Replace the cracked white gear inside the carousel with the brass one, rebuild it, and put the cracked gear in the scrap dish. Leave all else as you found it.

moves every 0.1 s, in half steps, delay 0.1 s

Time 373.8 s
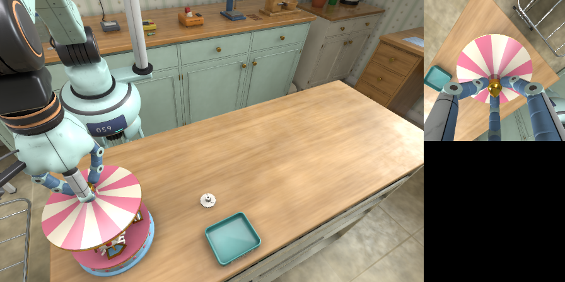C546 R450588306499600501438499579025t500480646i518510647m483511646e417516386

Rt500499500i502501500m498500500
R500500500500496500500t500498500m498500500
R500500500500476500500
R500500500500450500500
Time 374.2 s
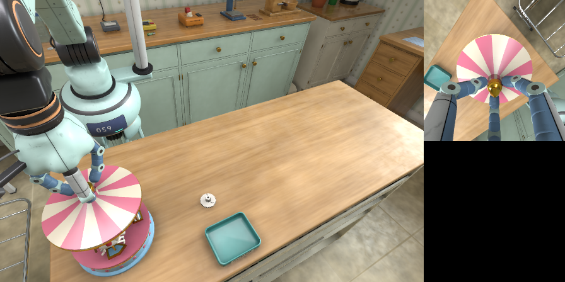C546 R450588306499600501436499577030t500477646i521512647m480511646e417516386

R500500500500422500500
R500500500500402500500
R500500500500394500500
R500500500500390500500
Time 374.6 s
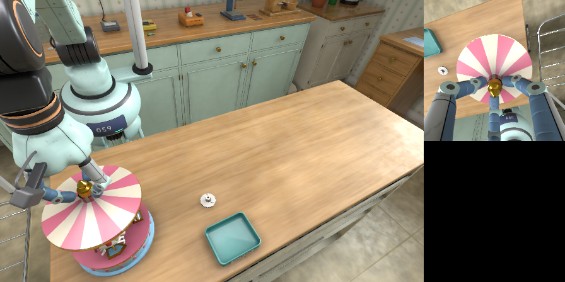C546 R450588306499600500403499525031t500476646i521512647m480511646e417516386

R500500500500388500500
R500500500502388501500
R500500500502390501500
R500502500500390500500
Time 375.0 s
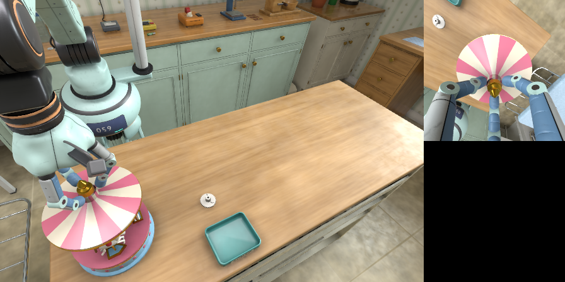C546 R450588306499600501416500445031t500476646i521512647m480511646e417516386

R500500500500390500500
R500500500500390500500
R500500500500388500500
R498500499500390500500
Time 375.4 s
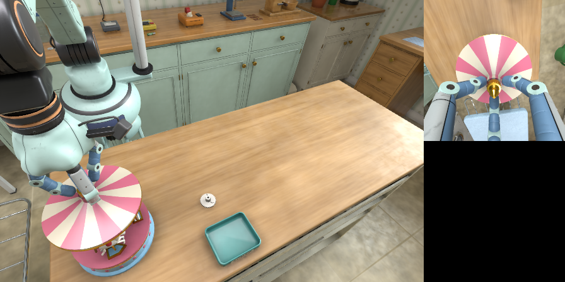C546 R450588306500600500483500401031t500476646i521512647m480511646e417516386

R497500501502390501500
R500500500502390501500
R502500501500390500500
R500500500500390500500
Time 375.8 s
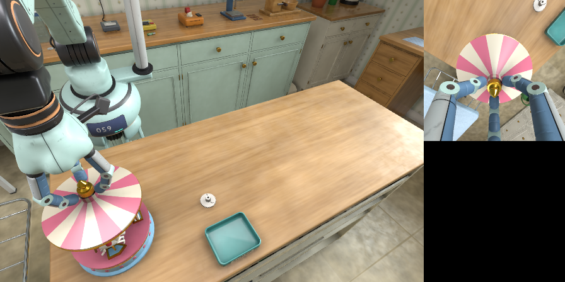C546 R450588306500600501562501421031t500476646i521512647m480511646e417516386

R500500500499390502500
R500500500499388502500
R500500500500390500500
R500500500502392501500
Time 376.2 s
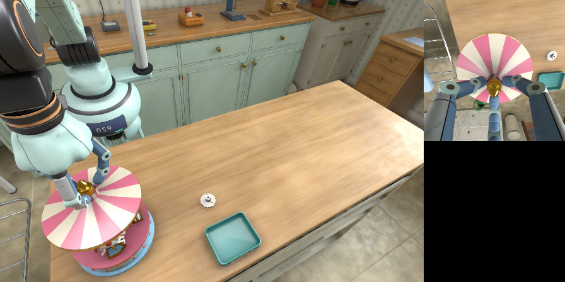C546 R450588306500600500600500492031t500476646i521512647m480511646e417515386

R500500500502390501500
R500500500500388500500
R500500500500390500500
R500500500500390500500
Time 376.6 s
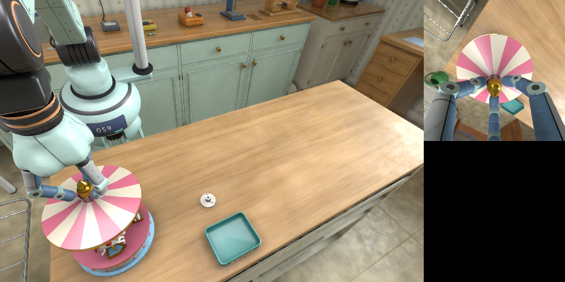C546 R450588306500600501574500568031t500476646i521512647m480511646e417516386

R500500500500390500500
R500500500500396500500
R500500500500422500500
R500500500500452500500
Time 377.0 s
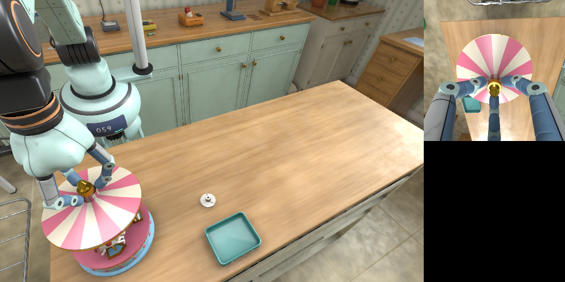C546 R450588306500600501504499600031t500476646i521512647m480511646e417516386

R500500500500476500500
hold
hold
Rt500504501i495498500m504498501
hold
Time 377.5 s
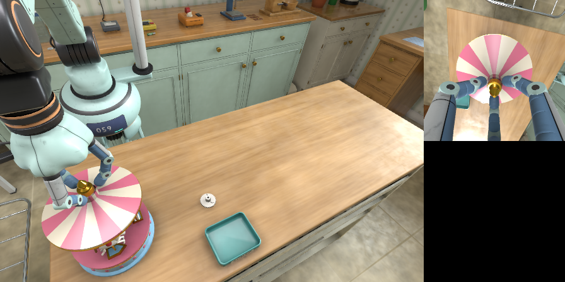C546 R450588306500600501488499599031t500476646i521512647m480511646e417516386

Rt500504500i495497500m504498500
Rt500506500i495497500m505497500
Rt500504499i496497498m505497498
Rt500507497i491495495m509495495
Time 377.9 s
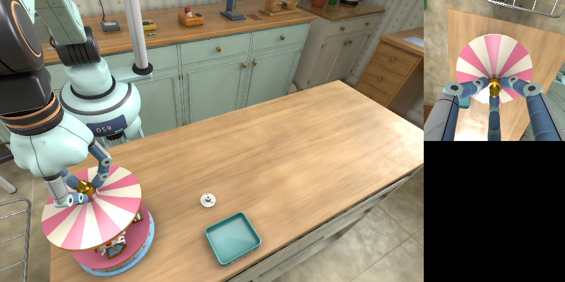C546 R450588306500600501489499599021t500481647i516509647m484509647e417516386

R500502500500504500500t500509495i489494493m511494493
R500500500500524500500i489494494
R500500500500550500500
R500498500500576500500m510494495
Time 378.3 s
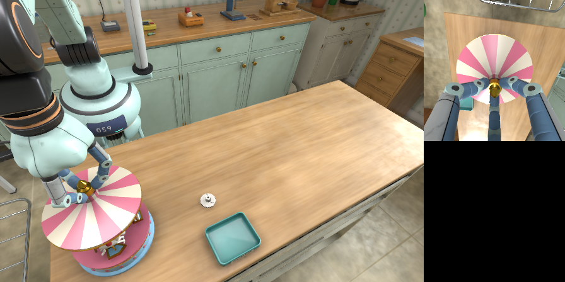C546 R450588306500600501501499600019t500482646i515509646m485509646e417516386

R500498500500596500500i488494494
R500498500500604500500t500509496m511493494
R500498500500604500500t500510495i486493493m513492493
R500498500498604499500t500511495i485492492
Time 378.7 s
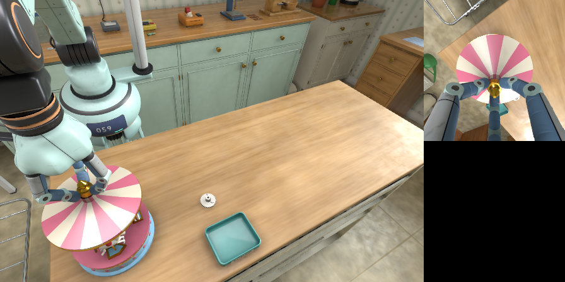C546 R450588306500600501566499575019t500482646i515508646m485509646e417516386

R500498500498606499500
R502498501500606500500
R502498501500606500500
R500498500500606500500
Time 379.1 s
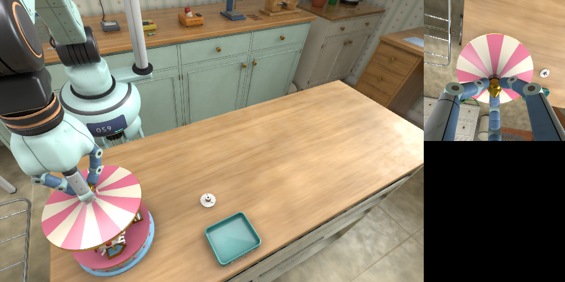C546 R450588306500600500600500506019t500482646i516508646m486509646e417516386

R500498500500604500500
R502498501500604500500
R502498501498606499500
R500498500498608499500i485494493m513492493
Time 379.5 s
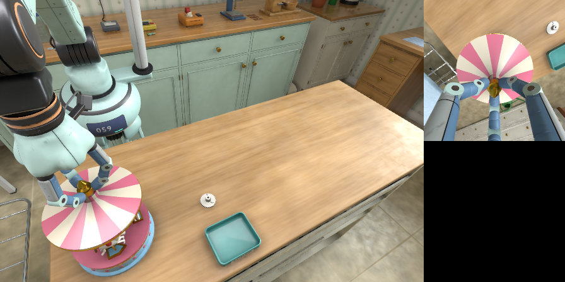C546 R450588306499600500575501434019t500482646i515508646m486509646e417516386

R500498500501602498500
R500498500501576498500
R500498500500546500500
R500498500500522500500t500509496i487497494m510491494
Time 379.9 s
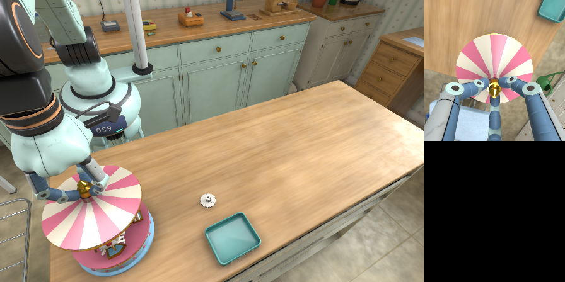C546 R450588306500600501520501402019t500482646i516507646m486510646e417516386

R500496500500508500500t500508497i487499495m508491495
Rt500509496i486498494m510490494
Rt500510495i484497493m511489493
Rt500511495i484497492m512488492
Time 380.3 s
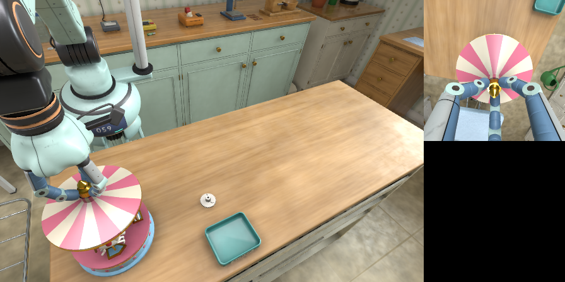C546 R450588306499600501513501401019t500482646i516507646m486510646e417516386

hold
Rt500508496i488497494m509491494
Rt500503499i496499499m503497499
Rt500499500i501501500m499501500
Rt500497500i503502500m497502500
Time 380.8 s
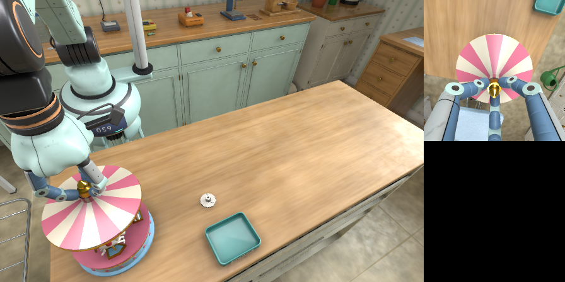C546 R450588306499600501514501401020t500482646i516507647m485510647e417516386

R500498500t500495500i504503500m496502500
Rt500492500i506505500m493503500
Rt500495500m495502500
Ri503503500
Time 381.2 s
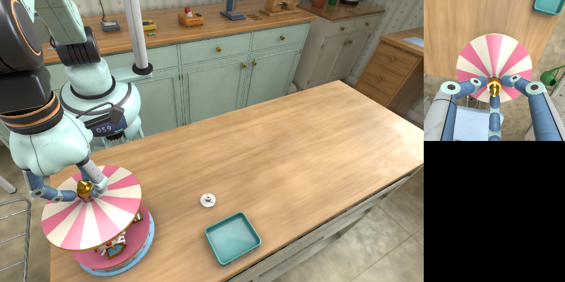C546 R450587306499600501513501401032t500475647i521511647m480513647e417516386

hold
Rm499500500
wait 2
R500492500
R500482500
R500466500
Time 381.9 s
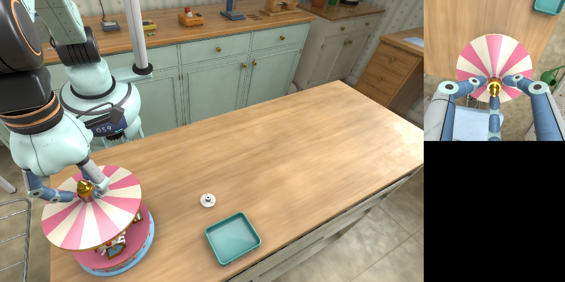C546 R450587306499600501513501401036t500474646i523513647m478513647e417516386

R500458500
R500462500
R500472500
R500484500
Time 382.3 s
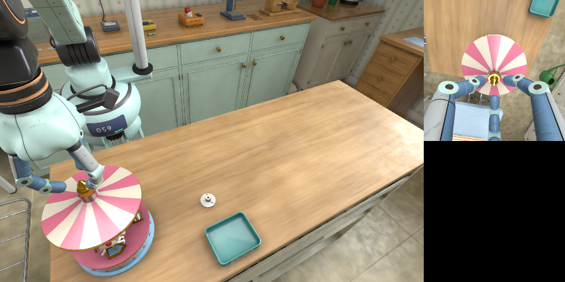C546 R450579306499600501513501401036t500474646i523513647m478513647e417515386

hold
hold
hold
Rt500515500i497498500m503498500
Rt500525491
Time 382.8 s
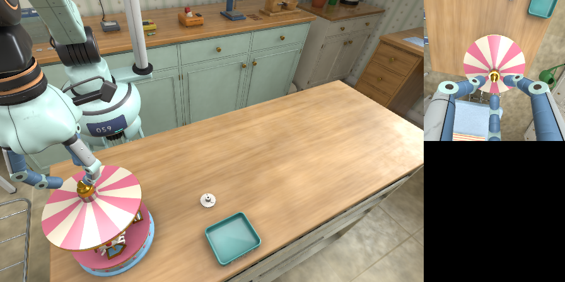C546 R450577306499600501513501401036t500474646i523513647m478513647e417515386

Rt500531482i497499500
Rt500530475
Rt500524477
Rt500518480
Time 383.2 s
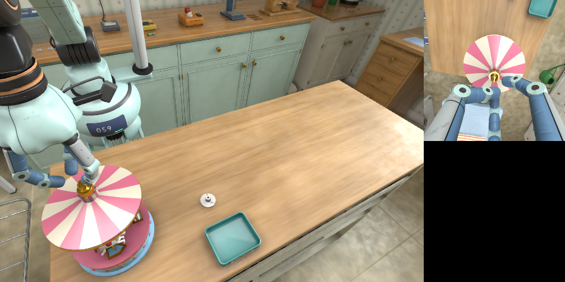C546 R450577306499600501513501401019t500507630i520512647m480511647e417515386

Rt500514484
Rt500507486
hold
Rt500500495
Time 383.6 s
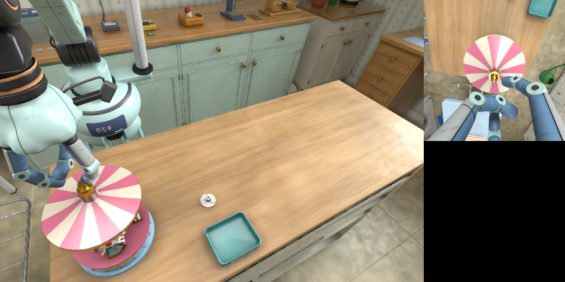C546 R450577306499600501513501401033t500528607i520512647m481511647e417515386

Rt500499496
Rt500499496
R500498500
R504486502t500500499
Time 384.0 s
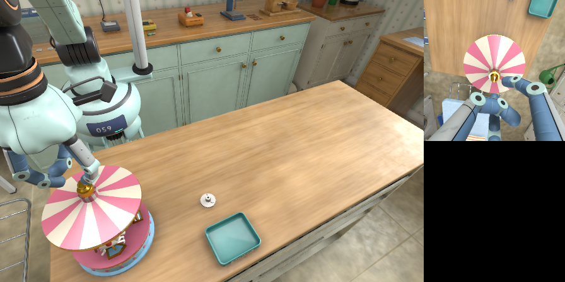C546 R450577306499600501513501401033t500528600i520512647m481511647e417515386

R509476504498496499500
R527486514496490498500
R546508524495484496500t500500501
R564536533492478492500
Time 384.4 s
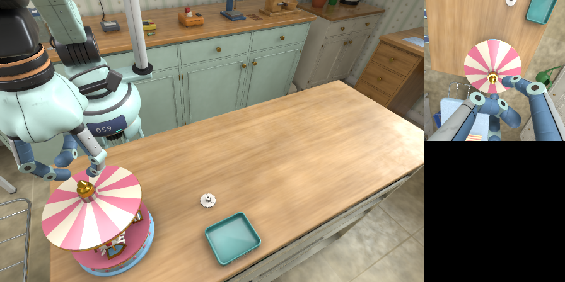C546 R452574307500600499517499401033t500528599i520512647m481511647e417514387

R575556537491472492500t500500502
R579564539490470493500
R581566540490472493500t500501502
R581566540490472493500
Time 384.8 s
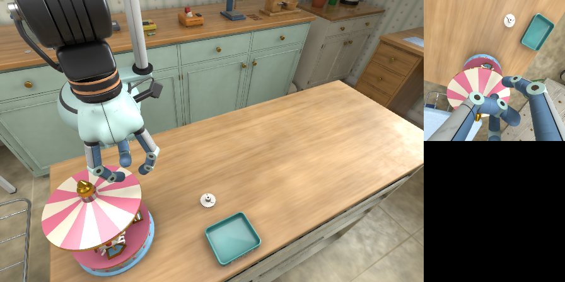C546 R470586316506600493538491408033t500528601i520512647m481511647e421511393

R579566539490472493500
R579566539489470495500
R579566539489472495500
R575570537489474495500
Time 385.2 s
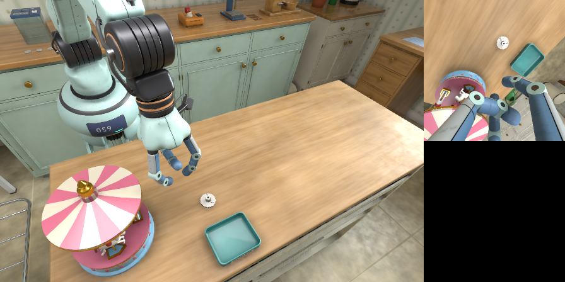C546 R488601324512598487556482419034t500529602i520512647m481511647e426512396

R570578535489476495500
R552588527491480496500
R532590516495488498500
R515572506
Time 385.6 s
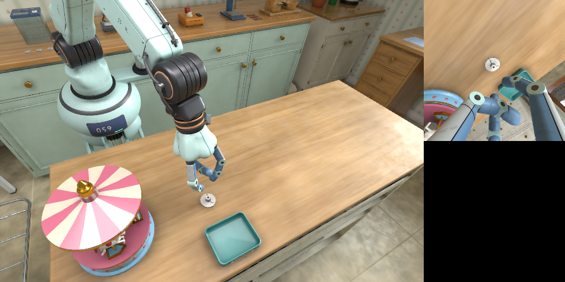C546 R501619331517597482568476431033t500529602i520512647m481511647e434516395

R504550502
R498524499
hold
hold
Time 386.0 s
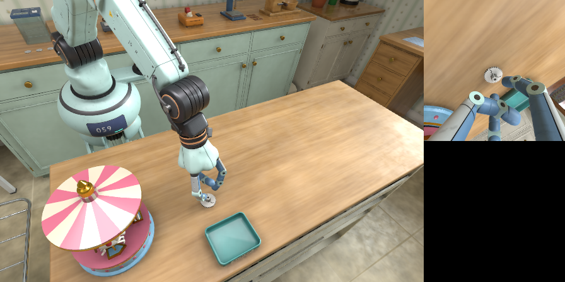C546 R502628331517597482568475431034t500529602i520512647m481511647e437521392

hold
R500508500501498498500
R502520501
R500530500
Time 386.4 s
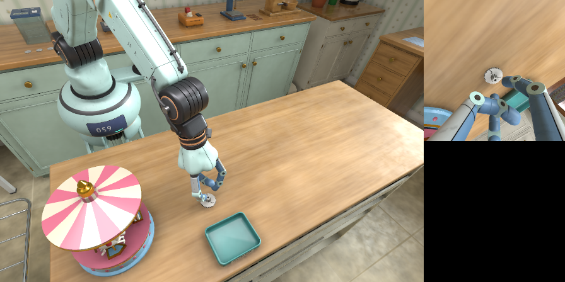C546 R502629331518597482569475432033t500529602i520512647m481511647e437521392

R500534500
R500526500
R500516500
R500508500
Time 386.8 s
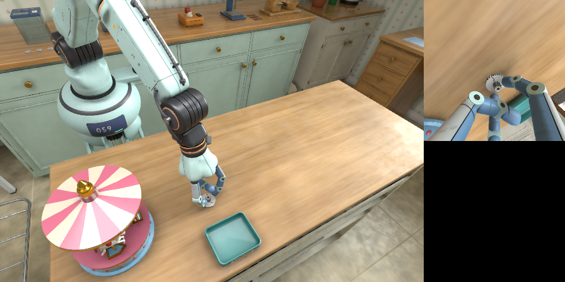C546 R502635331518597483569475432034t500529602i520512647m481511647e439523390

hold
hold
Ri497498501m503498501
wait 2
Ri497498500m504498500
